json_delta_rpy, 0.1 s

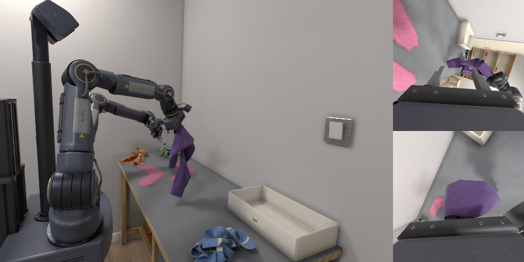R 491 30 1053, 47 17 -86, -64 -61 -47, 4. L 502 300 1005, 24 -88 -42, 11 -40 91, 66. Base. Camera 94 -906 1231, 44 89 -14, 90 -44 4

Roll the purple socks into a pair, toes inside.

{"right": {"position": {"x": -2.6, "y": -2.7, "z": 0.5}, "rotation": {"roll": 1.0, "pitch": 1.7, "yaw": -3.2}, "grip": 0.00}}
